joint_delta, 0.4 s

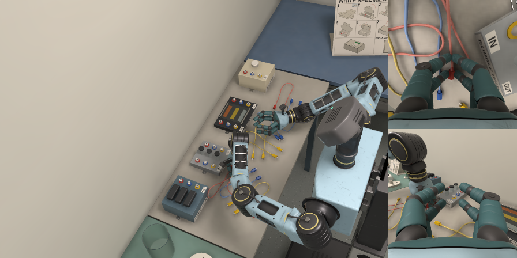R joints -50 80 10 119 -136 -32 -75, 455 -256 155, 76 64 0, 64 -76 0, 25, tips 19 -21 131, 19 20 131, -19 20 131, -19 -20 131. L joints 68 -8 -86 58 60 -90 -144, 487 -64 19, 9 14 -99, 86 -50 0, 0, tips 18 6 132, 19 -8 133, -19 -13 131, -19 10 131. Torso joints 685. Base. Camera -12 835 1615, 38 -51 -77, -88 -46 -13

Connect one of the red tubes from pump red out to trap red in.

R500500500500500501500504t500497500i500504500m500504500r500496500 L499501499502499500502500t500467476i500546458m500543466r500456463 B500500500
